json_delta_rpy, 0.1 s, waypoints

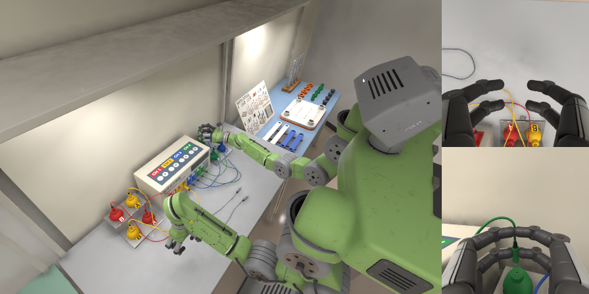R 788 -264 161, 96 28 0, 28 -96 -2, 0, tips 19 -7 130, 18 6 131, -18 11 128, -18 -10 129. L 444 248 100, 0 0 -100, 0 100 0, 33, tips 18 25 131, 18 -25 130, -18 -25 130, -18 25 130. Base. Camera 122 502 977, 40 -61 -68, -82 -58 3

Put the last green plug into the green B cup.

{"right": {"position": {"x": 0.0, "y": 0.0, "z": -2.2}, "rotation": {"roll": -0.4, "pitch": 0.2, "yaw": -0.1}, "thumb": {"thumb_x": -0.1, "thumb_y": 18.4, "thumb_z": -14.9}, "index": {"index_x": 0.0, "index_y": -29.0, "index_z": -25.7}, "middle": {"middle_x": 0.0, "middle_y": -25.7, "middle_z": -19.7}, "ring": {"ring_x": 0.0, "ring_y": 26.5, "ring_z": -21.0}}, "left": {"position": {"x": 0.4, "y": 0.4, "z": -0.3}, "rotation": {"roll": 0.2, "pitch": 0.2, "yaw": -0.1}, "thumb": {"thumb_x": 0.2, "thumb_y": 0.9, "thumb_z": 0.1}, "index": {"index_x": 0.0, "index_y": 0.4, "index_z": 0.0}, "middle": {"middle_x": 0.0, "middle_y": -0.7, "middle_z": 0.0}, "ring": {"ring_x": 0.0, "ring_y": 0.8, "ring_z": -0.1}}, "base": {"forward": 0.1, "left": -0.4, "turn_left": 0.0}}
